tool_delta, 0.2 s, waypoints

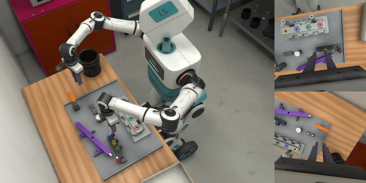R -397 1245 973, 0 100 0, -72 0 70, 19. L -195 1298 700, 0 100 0, 50 0 -87, 34. Base. Camera 1464, -4 81 58, 100 5 0

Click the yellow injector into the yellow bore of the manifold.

R500500500500500500500 L482530552500500499500
